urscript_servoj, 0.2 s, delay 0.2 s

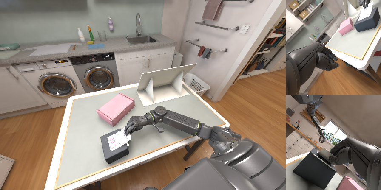R joints 12 48 -33 103 141 -57 -97, 390 -93 912, 3 82 -58, 1 58 82, 0, tips 13 36 103, 19 45 104, 5 45 105, -8 35 48, -18 34 43. L joints 83 114 -104 131 110 -25 -40, 351 353 951, 21 -15 -97, -79 55 -26, 5, tips 12 -31 104, 18 -48 105, 3 -48 105, -10 -48 102, -23 -50 91. Torso joints 726. Base. Head -28 42. Camera 125 -38 1403, 66 -35 -67, -47 -88 0
servoj([0.2072, 0.8351, -0.5823, 1.7931, 2.4652, -0.9954, -1.6905]) # right
rq_move(255) # right
set_thumb([0.013, 0.036, 0.103]) # right
set_index([0.019, 0.045, 0.104]) # right
set_middle([0.005, 0.045, 0.105]) # right
set_ring([-0.008, 0.035, 0.048]) # right
set_little([-0.018, 0.034, 0.043]) # right
servoj([1.4490, 1.9857, -1.8216, 2.2831, 1.9185, -0.4381, -0.6915]) # left
rq_move(241) # left
set_thumb([0.012, -0.031, 0.104]) # left
set_index([0.018, -0.048, 0.105]) # left
set_middle([0.003, -0.048, 0.105]) # left
set_ring([-0.010, -0.048, 0.102]) # left
set_little([-0.023, -0.050, 0.091]) # left
set_torso([0.726])
set_base([0.000, 0.000, 0.0000])
set_head([-0.4888, 0.7331])

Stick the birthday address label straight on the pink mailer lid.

servoj([0.2347, 0.9096, -0.5467, 1.8998, 2.5003, -0.9531, -1.5989]) # right
set_thumb([0.014, 0.041, 0.101]) # right
set_index([0.019, 0.043, 0.103]) # right
set_middle([0.005, 0.043, 0.103]) # right
set_ring([-0.008, 0.035, 0.047]) # right
set_little([-0.018, 0.035, 0.043]) # right
servoj([1.4483, 1.9846, -1.8224, 2.2828, 1.9171, -0.4365, -0.6906]) # left
set_thumb([0.012, -0.030, 0.104]) # left
set_middle([0.003, -0.047, 0.105]) # left
set_ring([-0.010, -0.049, 0.102]) # left
set_little([-0.023, -0.051, 0.091]) # left
set_base([0.000, 0.000, 0.0004])
set_head([-0.4868, 0.7328])
